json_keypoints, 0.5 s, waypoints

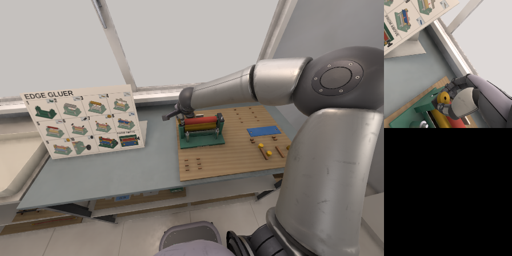R 537 -23 921, -2 0 -100, 98 20 -1, 18, tips 10 24 104, 20 55 105, 5 55 104, -8 35 47. Base. Head -8 49. Camera 129 -14 1331, 65 -10 -75, -15 -99 0
{"arm": {"points": [538.4, -23.8, 1041.0, 517.9, -27.2, 921.3, 555.4, -19.6, 920.7], "thumb": [9.9, 24.0, 104.0], "index": [20.2, 54.8, 105.1], "middle": [5.4, 55.1, 104.3], "ring": [-8.3, 35.5, 47.2]}, "base": [0.0, 0.0, 0.000], "head": [-0.148, 0.849]}

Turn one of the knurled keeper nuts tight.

{"arm": {"points": [537.5, -22.7, 1041.9, 532.9, -12.5, 921.9, 543.0, -33.8, 922.0], "thumb": [18.0, 40.8, 99.1], "index": [18.8, 46.6, 102.8], "middle": [5.2, 48.4, 101.9], "ring": [-9.1, 36.2, 46.5]}, "base": [-0.2, -0.1, 0.000]}
